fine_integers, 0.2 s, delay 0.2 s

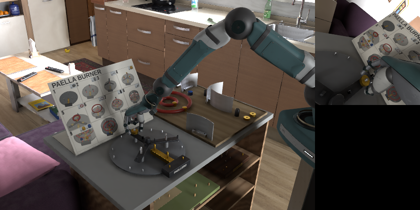R 610 -338 64, 0 0 -100, 84 -54 0, 9, tips -2 30 124, 32 65 125, 7 44 70. Base. Camera 778 742 751, -21 -86 -46, -97 23 1
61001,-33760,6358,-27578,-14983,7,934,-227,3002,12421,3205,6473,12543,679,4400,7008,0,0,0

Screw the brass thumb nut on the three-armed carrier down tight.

60985,-33764,6376,-27581,-14981,8,0,1084,4248,12329,2410,4972,12158,678,4399,6932,1,0,-4
